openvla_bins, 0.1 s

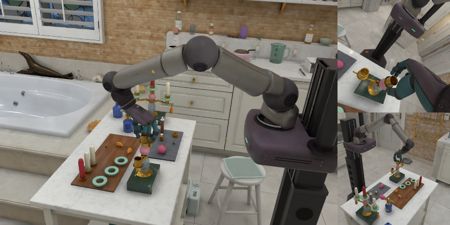R -90 90 1108, -5 90 44, 96 16 -22, 36, tips 16 21 124, 23 72 126, 6 72 125, -10 41 66, -21 39 60. Base. Camera 1602, 4 -90 -44

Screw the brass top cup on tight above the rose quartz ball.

128 128 128 128 121 126 95 128 128 128 128 128 128 128 128 128 128 128 128 128 128 128 128 128 128
